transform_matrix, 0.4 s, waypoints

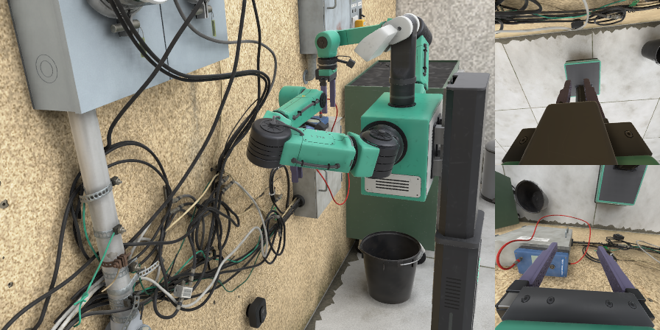R 377 -388 1067, 0 0 -100, 0 100 0, 80. L 333 41 980, 0 0 -100, 0 -100 0, 24. Camera -192 1306 1550, 44 -82 -36, -89 -45 -8
right matrix: -1.000 0.000 -0.002 0.377 0.000 1.000 0.003 -0.388 0.002 0.003 -1.000 1.067; gripper: 0.080
left matrix: 1.000 0.000 -0.004 0.333 0.000 -1.000 -0.002 0.041 -0.004 0.002 -1.000 0.980; gripper: 0.024

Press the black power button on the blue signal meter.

right matrix: -1.000 0.000 -0.001 0.377 0.000 1.000 0.002 -0.388 0.001 0.002 -1.000 1.044
left matrix: 1.000 0.000 -0.002 0.333 0.000 -1.000 0.002 0.041 -0.002 -0.002 -1.000 0.956
